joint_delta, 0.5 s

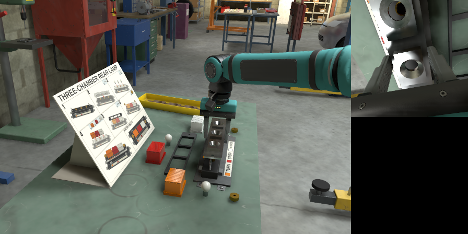R joints 65 -4 106 0 78 47, 291 -501 92, -1 0 -100, 93 -38 -1, 55. Camera 604 386 546, -18 -90 -39, -98 18 3

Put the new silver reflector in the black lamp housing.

R500503506504489508490
